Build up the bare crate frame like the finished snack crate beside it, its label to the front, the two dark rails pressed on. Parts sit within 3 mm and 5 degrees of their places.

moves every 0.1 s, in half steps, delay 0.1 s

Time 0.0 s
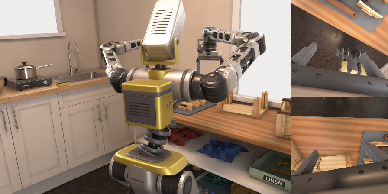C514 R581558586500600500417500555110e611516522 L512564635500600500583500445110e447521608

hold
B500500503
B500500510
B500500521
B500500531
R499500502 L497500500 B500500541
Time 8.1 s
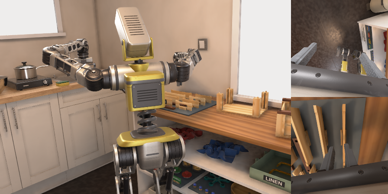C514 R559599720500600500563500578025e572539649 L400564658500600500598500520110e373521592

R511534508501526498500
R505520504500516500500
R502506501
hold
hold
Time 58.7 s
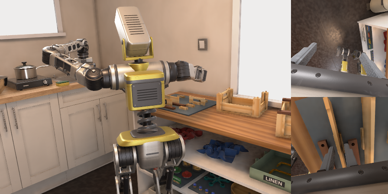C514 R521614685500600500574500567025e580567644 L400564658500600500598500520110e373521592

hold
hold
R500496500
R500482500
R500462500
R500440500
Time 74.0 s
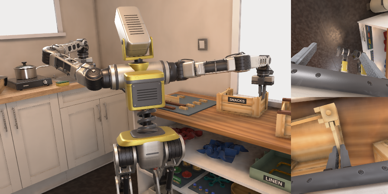C514 R664601611500600500576500435020e613541561 L400564658500600500598500520110e373521592

hold
R500490500
R500472500e498502496
R492454504500498500500e498494496
R479442514500492500500
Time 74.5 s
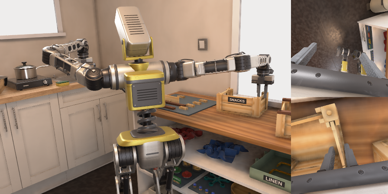C514 R664598611500600500576500435025e613541560 L400564658500600500598500520110e373521592

R455446529500484500500
R431466545500478500500
R414484558500472500500
R408494561500472500500
R408498561500472503500e507508518
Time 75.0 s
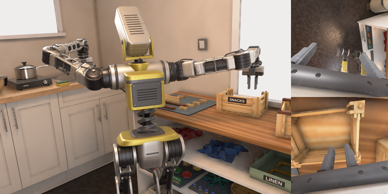C514 R650587620500600500586499448025e612537559 L400564658500600500598500520110e373520592

R410500562500472503500
R410502562502472501500
R408502561500472500500
R408504561500470500500
R408506561500470503500
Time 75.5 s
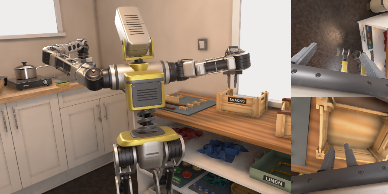C514 R623587638500600500597500475025e615538568 L400564658500600500598500520110e373521592

R408508561500472503500
R408508561500472500500
R410508562500472500500
R411510561500472500500
R410510560502472501500
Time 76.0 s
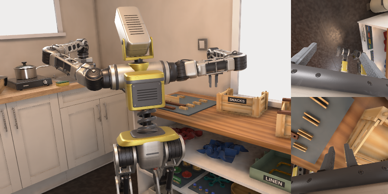C514 R601589653500600500600500499025e616542583 L400564658500600500598500520110e373521592

R410510560502472501500
R410512562500472500500
R410514562500472500500
R408514561502472501500e464528593
R410514560502472501500
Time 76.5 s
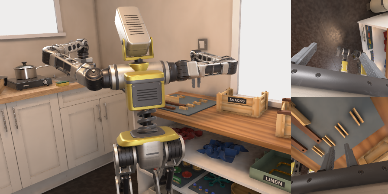C514 R577592669500600500597500525025e612551608 L400564658500600500598500520110e373521592

R411516561500472500500
R411520561500472500500
R411522561502472501500
R410522560502472501500
R416526554500472500500
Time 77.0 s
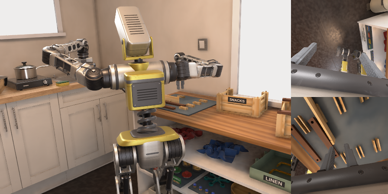C514 R550598687499600500586501551025e594559635 L400564658500600500598500520110e373520592

R428528548500476500500
R447528537502482501500
R465526523502486501500
R482520514502492501500
R494510505
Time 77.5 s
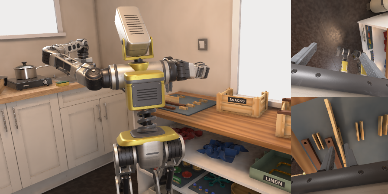C514 R536604697499600499575501566025e582561643 L400564658500600500598500520110e373520592

hold
hold
hold
R500512500501498498500
R498526499
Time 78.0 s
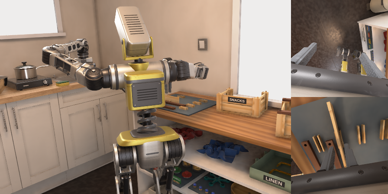C514 R535605698499600500575501567025e582562644 L400564658500600500598500520110e373520592

R498534499
R498534499
R500528500
R500520500
hold
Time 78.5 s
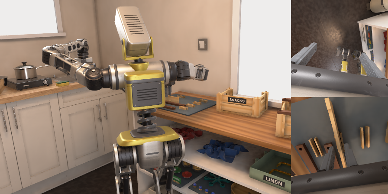C514 R535613697500600500574500567025e582565643 L400564658500600500598500520110e373520592

hold
R500500500
hold
R500500500498500499475
hold
R500500500500500500500
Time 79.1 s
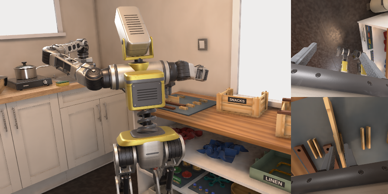C514 R535614697500600500574500567006e581565643 L400564658500600500598500520110e373520592

R500500500
R500498500
R500482500
R500460500
R500436500
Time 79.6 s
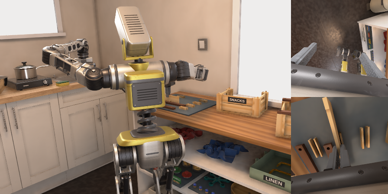C514 R535612697500600500574500567006e582565643 L400564658500600500598500520110e373520592

R506424499
R534430485
R567446471500498500500
R589458462
R594466458500496500500
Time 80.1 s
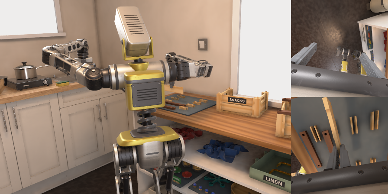C514 R547594692500600500574500568006e591557638 L400564658500600500598500520110e373520592

R594472458
R594474458498498499500
R594474458498498499500
R595478457498496499500
R595478457
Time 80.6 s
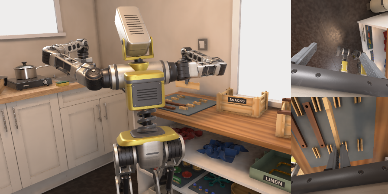C514 R569587682500600501572499570006e603554624 L400564658500600500598500520110e373520592

R595480457500498500500
R594480458500496500500
R596480460
R596482460500498500500
R597484458500498500500
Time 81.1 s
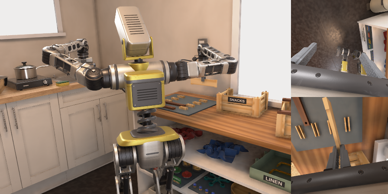C514 R598582670500600501570499572006e614548602 L400564658500600500598500520110e373520592

R595486457498496499500
R595488457e511492453
R597488458500498500500e507496458
R597490458500498500500
R598494456500496500500
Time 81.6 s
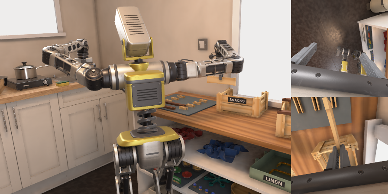C514 R624578658500600500568500574006e616545590 L400564658500600500598500520110e373521592

R598496456
R597500458500498500500
R594506458498498499500
R583516463500496497500
R567524471
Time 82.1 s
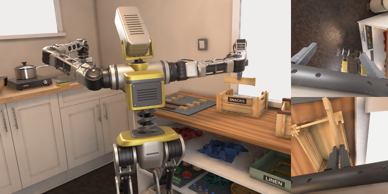C514 R649580647500600500566500575006e617544586 L400564658500600500598500520110e373521592

R544528481
R523528490
R508518496500498500500
hold
R499500502500500500500
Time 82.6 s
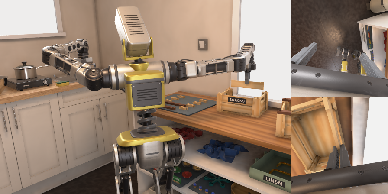C514 R655585644500600500565500576006e617544585 L400564658500600500598500520110e373521592

hold
R500502500
R502508501
R502514501499502502500
R499518502
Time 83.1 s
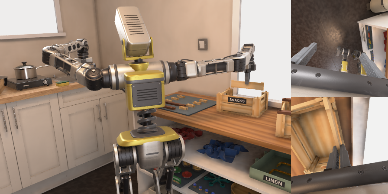C514 R655586645500600500565500576006e617544585 L400564658500600500598500520110e373521592

R500520500
R500530500
R500542500
R500548500e501508496
R500544500
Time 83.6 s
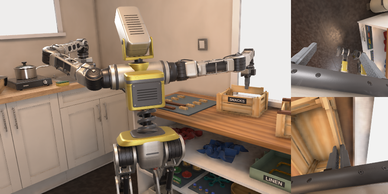C514 R655594645500600499565501576006e617544584 L400564658500600500598500520110e373521592

R499532502
R500520500
hold
hold
hold
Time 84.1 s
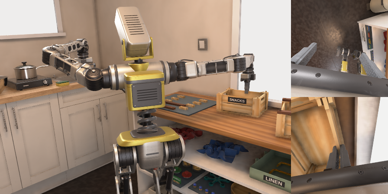C514 R655601645500600500565500576006e617545584 L400564658500600500598500520110e373521592

R500502500502500501532
hold
R500500500500500500500
hold
R499490502
R500472500
